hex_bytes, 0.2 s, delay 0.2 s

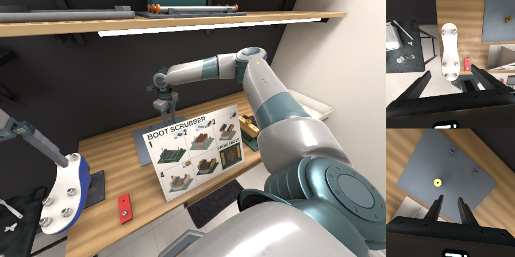R -126 478 537, 1 100 0, 54 -1 84, 47. L -400 299 145, 0 100 0, 82 0 57, 128. Base. Camera 588, 0 69 72, 100 0 0

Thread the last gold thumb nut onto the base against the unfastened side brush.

85079E8F17F57E77D6A238027FB802800800800000800800800
